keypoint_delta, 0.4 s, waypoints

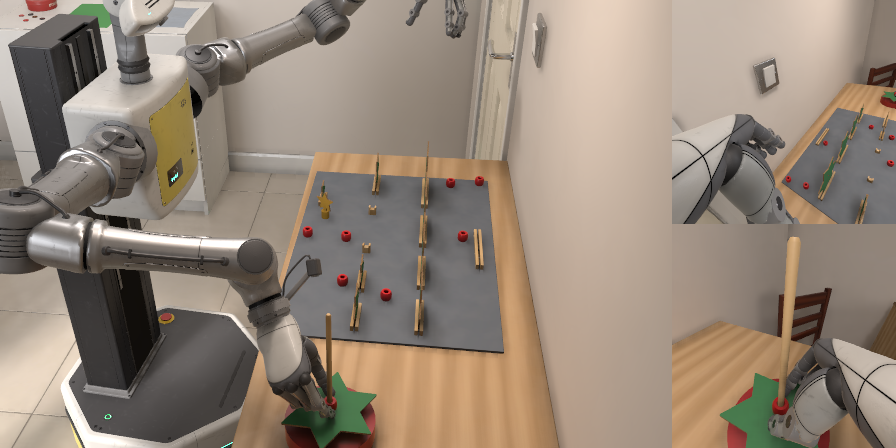R -17 824 764, 50 87 0, -1 0 -100, 14, tips 15 29 134, 17 71 135, 7 48 68, -11 46 61. L 214 543 1655, -28 90 -32, -74 0 67, 104, tips 9 10 133, 25 -112 135, 6 -113 135, -11 -113 131. Base. Camera 893, 0 55 83, 100 1 0

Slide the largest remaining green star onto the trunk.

R488490500501500496501500505t501503500i500500500m500499513r500497511 L500500500i500500500m500500500
